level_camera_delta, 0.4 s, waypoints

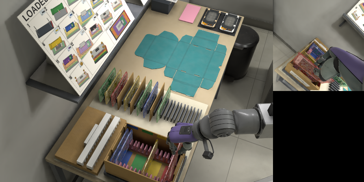R 133 985 545, 1 100 0, -95 1 33, 3, tips 15 38 122, 24 57 122, 6 56 123, -8 28 64, -17 31 56. Base. Camera 1205, 0 77 63, 100 0 0

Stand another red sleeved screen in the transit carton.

R500540500499505500497t502512496i499494498m499493497r500500499l501500501 B500500500
